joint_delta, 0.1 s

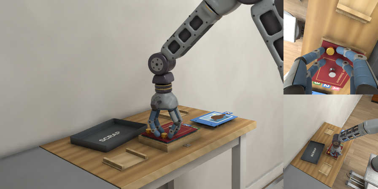R joints -17 20 113 0 47 -3, 759 142 57, -1 -1 -100, 94 35 -1, 29, tips 18 -23 147, 18 23 146, -18 22 147, -18 -22 147. Torso joints 374. Base. Camera -68 998 492, 72 -65 -24, -68 -73 -6

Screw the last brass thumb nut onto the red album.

R497509486504502180501t500499500i500501500m500500500r500500500 B500500500
